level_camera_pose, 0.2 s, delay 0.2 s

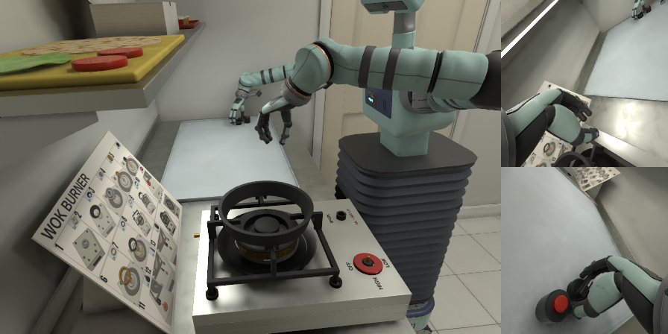R -84 517 1479, 0 100 0, -63 0 -78, 47, tips 13 10 105, 20 69 106, 5 69 105. L 46 281 667, 0 100 0, 87 0 -49, 22, tips 13 -22 104, 20 -56 105, 5 -56 105. Base. Camera 537, -2 47 88, 100 4 0
R479629620500600500437500422047t500500500i500500500m500500500 L511570417500600500587500451022t500500500i500500500m500500500 B500500500

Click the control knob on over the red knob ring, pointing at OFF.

R479629620500600500437500422037t500505500i500496500m500495500 L511570417500600500587500451021t500499499
